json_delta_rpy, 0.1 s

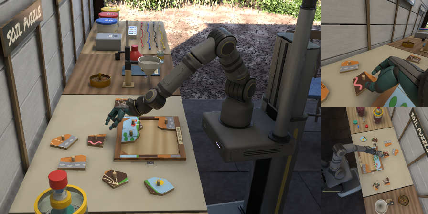R 599 20 927, 66 21 -72, 30 -95 0, 15, tips 13 20 104, 13 58 106, 5 37 62. Base. Camera 693 1216 1630, -21 -86 -46, -97 22 3

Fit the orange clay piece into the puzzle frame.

{"arm": {"position": {"x": 16.8, "y": 13.8, "z": -2.0}, "rotation": {"roll": -0.2, "pitch": 0.1, "yaw": 3.8}}}
